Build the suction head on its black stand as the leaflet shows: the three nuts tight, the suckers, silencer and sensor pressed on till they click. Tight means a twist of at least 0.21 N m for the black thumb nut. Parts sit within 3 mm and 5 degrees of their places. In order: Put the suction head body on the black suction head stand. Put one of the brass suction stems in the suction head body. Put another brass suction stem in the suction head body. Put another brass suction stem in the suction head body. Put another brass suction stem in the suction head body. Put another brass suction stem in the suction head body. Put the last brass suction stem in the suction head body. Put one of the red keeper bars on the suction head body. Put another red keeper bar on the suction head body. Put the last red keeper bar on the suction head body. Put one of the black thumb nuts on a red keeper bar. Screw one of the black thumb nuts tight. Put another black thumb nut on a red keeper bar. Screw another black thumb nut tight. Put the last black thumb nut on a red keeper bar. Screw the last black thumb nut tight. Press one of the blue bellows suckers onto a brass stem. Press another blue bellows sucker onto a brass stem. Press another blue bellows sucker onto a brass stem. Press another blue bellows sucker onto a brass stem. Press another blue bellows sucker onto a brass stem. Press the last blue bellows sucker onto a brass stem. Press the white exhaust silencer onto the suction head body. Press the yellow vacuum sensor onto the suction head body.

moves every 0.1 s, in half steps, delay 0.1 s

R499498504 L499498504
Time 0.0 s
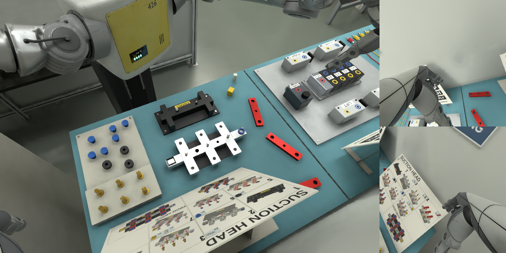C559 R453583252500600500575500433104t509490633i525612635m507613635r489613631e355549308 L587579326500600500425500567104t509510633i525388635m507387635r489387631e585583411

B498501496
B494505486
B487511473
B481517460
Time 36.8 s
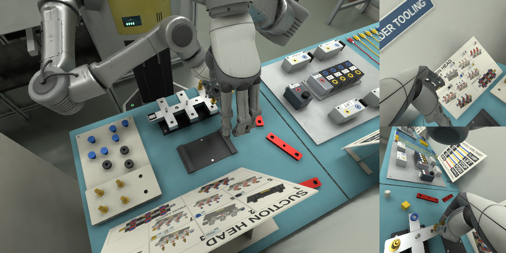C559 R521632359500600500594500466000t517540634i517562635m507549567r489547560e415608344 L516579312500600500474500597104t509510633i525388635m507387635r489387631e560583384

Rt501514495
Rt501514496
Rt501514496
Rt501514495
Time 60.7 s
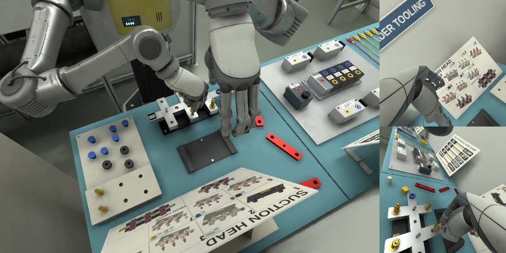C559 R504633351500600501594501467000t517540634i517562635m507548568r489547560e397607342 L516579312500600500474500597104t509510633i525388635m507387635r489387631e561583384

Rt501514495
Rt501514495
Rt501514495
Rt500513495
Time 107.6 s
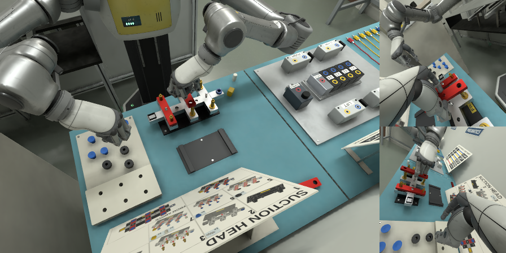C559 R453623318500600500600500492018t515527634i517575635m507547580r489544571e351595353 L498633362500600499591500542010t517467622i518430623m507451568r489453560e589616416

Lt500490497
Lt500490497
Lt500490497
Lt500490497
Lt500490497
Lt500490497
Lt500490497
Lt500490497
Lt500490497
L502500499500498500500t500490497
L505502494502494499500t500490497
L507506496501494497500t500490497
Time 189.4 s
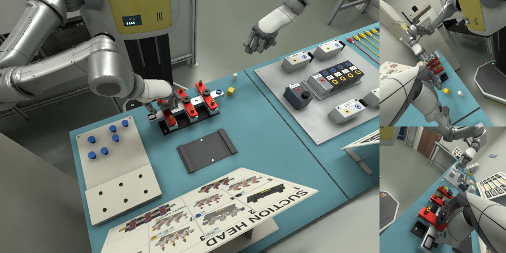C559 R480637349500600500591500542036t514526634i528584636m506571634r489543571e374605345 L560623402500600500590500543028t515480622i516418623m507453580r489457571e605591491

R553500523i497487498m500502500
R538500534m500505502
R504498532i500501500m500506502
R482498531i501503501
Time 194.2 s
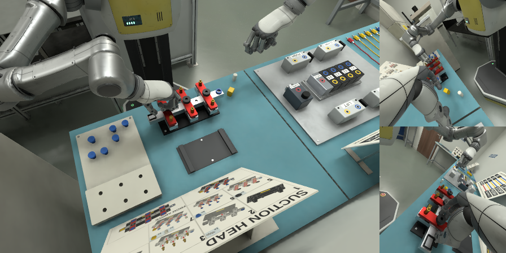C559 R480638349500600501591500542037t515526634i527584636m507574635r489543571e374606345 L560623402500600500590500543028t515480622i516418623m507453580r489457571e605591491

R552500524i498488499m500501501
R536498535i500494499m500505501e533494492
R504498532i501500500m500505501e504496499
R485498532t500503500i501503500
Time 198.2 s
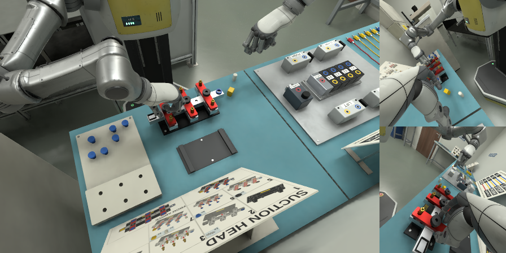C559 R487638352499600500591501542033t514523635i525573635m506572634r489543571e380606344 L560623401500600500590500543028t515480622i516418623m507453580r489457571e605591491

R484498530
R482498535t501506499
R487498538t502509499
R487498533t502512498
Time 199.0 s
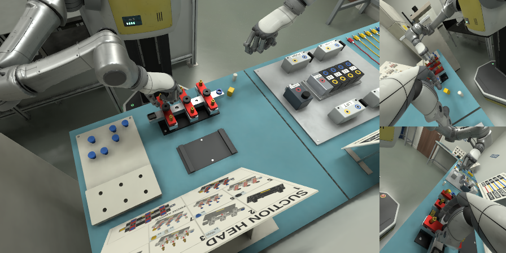C559 R477638357500600500591500542030t515531633i525575635m507579636r489543571e369605347 L560623402500600500590500543028t515480622i516418623m507453580r489457571e605591491

R507500468m500493499
R512500465m499489498
R510500465m499487497
R509500468m499487497
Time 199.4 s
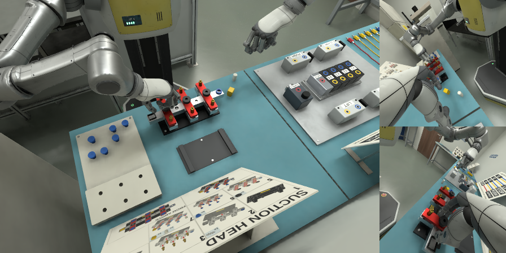C559 R480638351500600501590500543038t515526634i528583636m507579636r489543571e372605346 L560623402500600500590500543028t515480622i516418623m507453580r489457571e605591491

R531500492i497491499m499490498
R554500519i496487498m500499500
R539500532m500504501
R506498532i501500500m501505501
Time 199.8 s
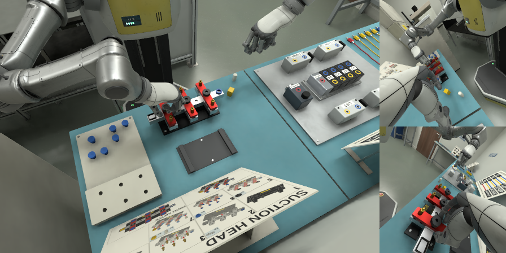C559 R487639352499600500591501542031t514525634i525573635m506572634r489543571e380606344 L560623401500600500590500543028t515480622i516418623m507453580r489457571e605591491

R485496532i501503501m500504501
R480498538
R482498543t501507499
R487496538t502511499
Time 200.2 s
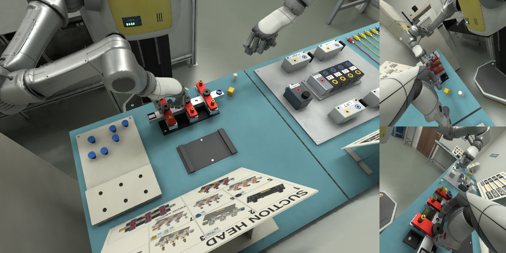C559 R485639357500600500591501542042t513518635i526575635m506575635r489543571e377606344 L560623401500600500590500543028t515480622i516418623m507453580r489457571e605591491

R483498514t502513499
R475498487t502509499
R482498470t501504499
R498496467t500498500
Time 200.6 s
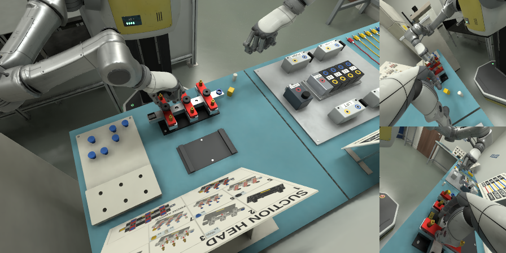C559 R481638357500600500591500542029t515531634i526575636m506576635r489543571e374606345 L560623402500600500590500543028t515480622i516418623m507453580r489457571e605591491

R504496480t499496501
R502498493t499496501
hold
hold
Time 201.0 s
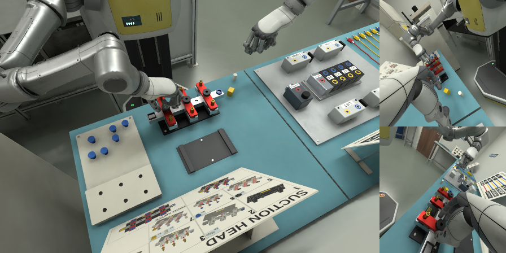C559 R482638354500600500591500542033t515526634i526575636m506576635r489543571e375605345 L560623402500600500590500543028t515480622i516418623m507453580r489457571e605591491

Rt500502500i500498500m500499500
Rt501506500i500495500m500495500
Ri500494500
Rt501505500i500494500m500495500
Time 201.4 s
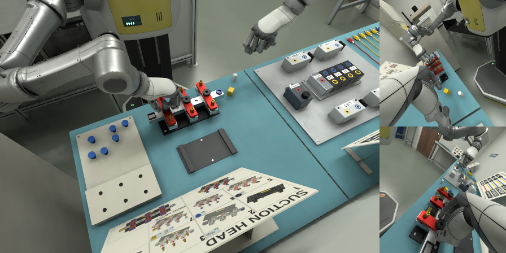C559 R482638354500600500591500542024t515531634i526571636m506571635r489543571e375605345 L560623402500600500590500543028t515480622i516418623m507453580r489457571e605591491

Rt501504500i500494500m500495500
Rt500500499i500499500m500495500
Rt500505499i499496499m500498499
R496498501t502518495i498490497m500493497r500500498
Rt503525492i498487496m500490495r500500497
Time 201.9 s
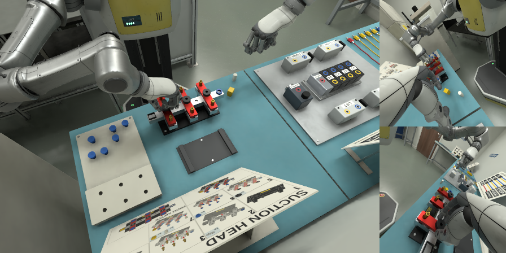C559 R482638354500600500591500542019t516533634i526569636m506569635r489543570e375605345 L560623402500600500590500543028t515480622i516418623m507453580r489457571e605591491

Rt502523492r500500497
Rt502523492i498486495m500489495r500500497
Rt502522492r500500497
Rt502522492r500500497
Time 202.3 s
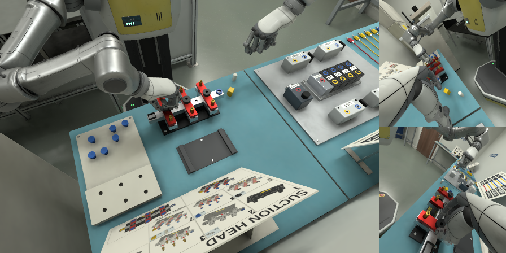C559 R482638354500600500591500542018t516534634i526568636m507568635r489543566e375605345 L560623402500600500590500543028t515480622i516418623m507453580r489457571e605591491

Rt502523492r500500497
R497496503500502500500t502523492r500501497
R497496503500522500500t502523492r500501497
R497498503500544500500t502524491m499489495
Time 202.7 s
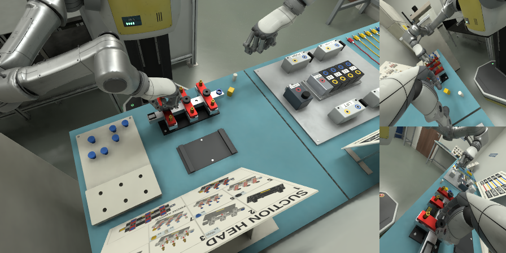C559 R482638354499600500593501536018t516534634i526568635m507568635r489544563e374605345 L560623401500600500590500543028t515480622i516418623m507453580r489457571e605591491

R497496503499556498500t503526490i497486495m499488495r500501498
R497496503499560498500t503529489i497484495m499487495
R497498503499560498500t503532487i496482494m500486494r500502499
R499496504499560498500t503532487
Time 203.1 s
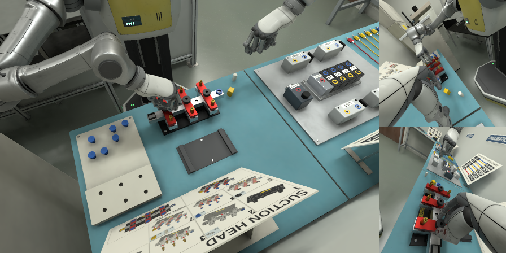C559 R482638354500600500600500490018t516534634i527568636m507567635r489546561e371607346 L560623402500600500590500543028t515480622i516418623m507453580r489457571e605591491

R499496504500560500500t503532486
R499498504500558500500t504532486
R499496504499540498500t504532486
Rt504532486
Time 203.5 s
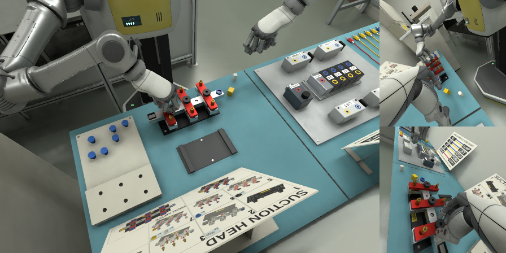C559 R482638354500600500591500459018t516534634i527568636m508567635r489547560e374610346 L560623402500600500590500543028t515480622i516418623m507453580r489457571e605591491

Rt504532487
Rt504532487
Rt503527490i497486495m498489495
R499496504t501510497i499495498m499496498
Rt500499500i500501500m501500500
Rm501501500
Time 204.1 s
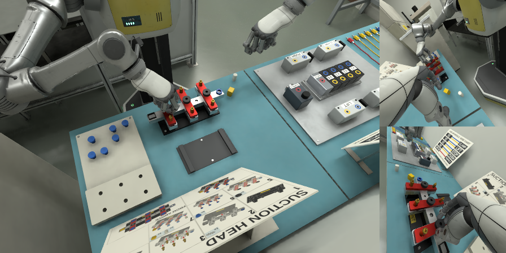C559 R482638354500600500591500459020t516532634i527568636m507568635r489547560e374611346 L560623401500600500590500543028t515480622i516418623m507453580r489457571e605591491

Ri499501500
R497496505t500500499i500501500m500501500
Rt500499500i500503500m500502500
R499484503t499495500i500506500m500506500r500499503
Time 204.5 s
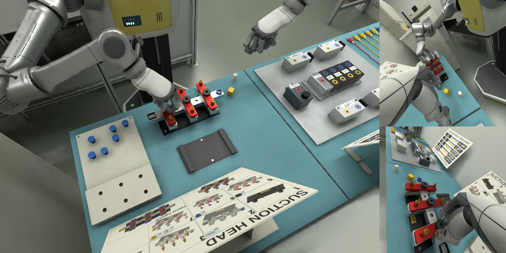C559 R482637354500600500591500458025t515530634i527571636m508571635r489547561e374610346 L560623402500600500590500543028t515480622i516418623m507453580r489457571e605591491

R501470502500498500500t499493500i499507500m499509500r500498506
R513466508498490501500t499495500m499507500r500497507
R528470514500478500500t500498500i499502500m499502500r500498507
R540478521500468500500m500498500
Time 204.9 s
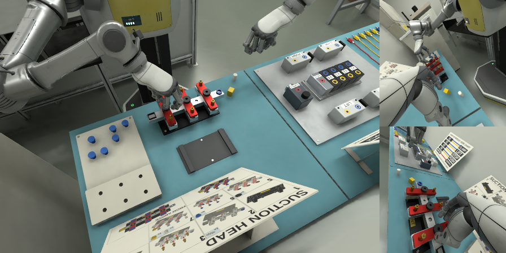C559 R486631356500600500595500468037t514524634i526577636m507578635r489543569e378606344 L560623402500600500590500543028t515480622i516418623m507453580r489457571e605591491

R545488522500464500500m500498500r500500503
R547494523500464500500
R548494525500464500500
R548496525499464498500
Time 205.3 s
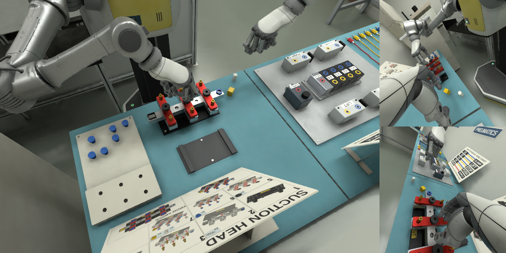C559 R496630360499600500600501492036t514524634i526577636m507577635r489543571e388603342 L560623402500600500590500543028t515480622i516418623m507453580r489457571e605591491

R545496523501464497500
R545496523501462497500
R548496525500462500500
R548500525500464500500
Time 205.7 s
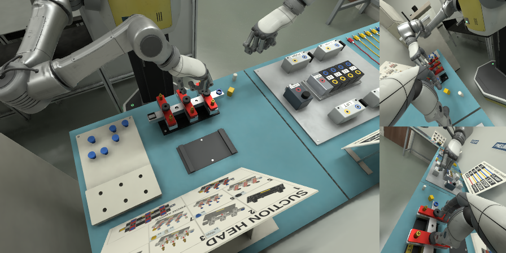C559 R508630366499600500597501523036t514524634i526577636m507577635r489543571e399602342 L560623402500600500590500543028t515480622i516418623m507453580r489457571e605591491

R545506523499466498500
R537522518499472498500
R525536513500478500500
R511534509
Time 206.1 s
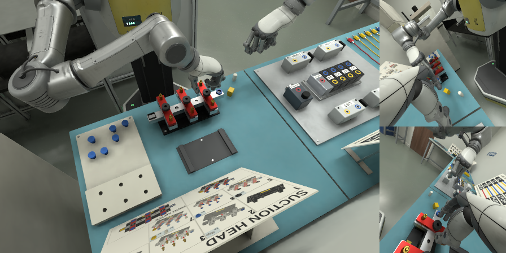C559 R515635369499600500591501542036t514524634i526577636m507577635r489543571e409603342 L560623402500600500590500543028t515480622i516418623m507453580r489457571e605591491

R502522506499496498500
R498510501
hold
hold
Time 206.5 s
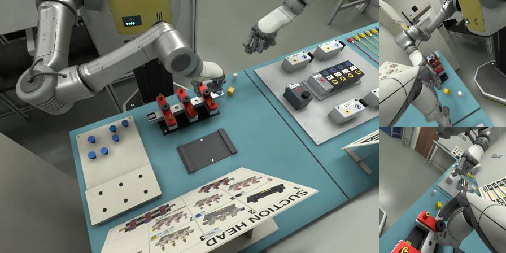C559 R516638369500600500591500542036t514524634i526577636m507577635r489543571e409606343 L560623402500600500590500543028t515480622i516418623m507453580r489457571e605591491

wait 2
Rt501504500i500495500m500497500
Rt501505500i500494500m500495500
Rt501505500i500493500m500495500
R496500501t501505500i500493500m500495500
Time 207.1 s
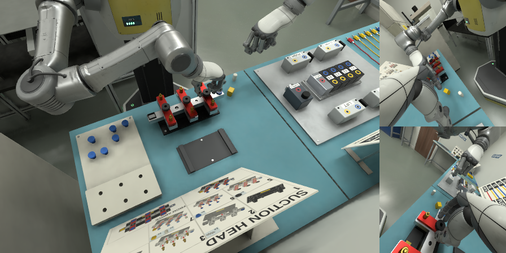C559 R516638369500600500591500542026t515529634i526570636m507572635r489543571e409606343 L560623402500600500590500543028t515480622i516418623m507453580r489457571e605591491

Rt501504500i500493500m500495500
Rt500499500i500493500m500495500
R499498503t500501500i500496499m500499500
Rt501512497i498492497m500495498r500500499
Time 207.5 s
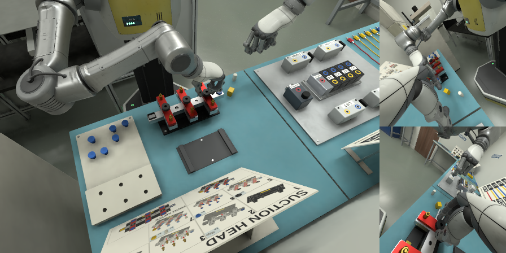C559 R516638369500600500591500542022t515529635i526567637m507568636r489543571e409606343 L560623402500600500590500543028t515480622i516418623m507453580r489457571e605591491

Rt503526491i497488495m499491495r500500497
Rt504535486i497483493m499486493
Rt504533487r500500497
Rt503532487i497482493r500500497
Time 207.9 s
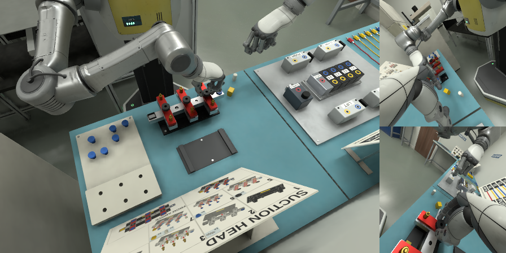C559 R516638369500600500591500542018t516532634i527566636m507567634r489544567e409606343 L560623402500600500590500543028t515480622i516418623m507453580r489457571e605591491

Rt503532487r500500497
Rt503532487r500500497
R497498503500512500500t503532487r500501497
R497498503500534500500t503532487r500501497
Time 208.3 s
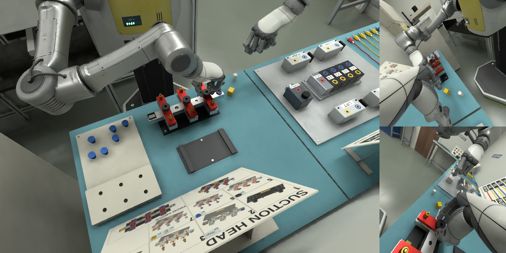C559 R516638369500600500592500539018t516532634i526566636m507567635r489544564e409606343 L560623402500600500590500543028t515480622i516418623m507453580r489457571e605591491

R497498503500552500500t503532487r500501497
R498496501499558498500t503532487m499486494r500501498
R498496501499558498500t502524491i497487495m499488495r500501498
R497496499499560498500t502525491i497488496m499487495r500501499
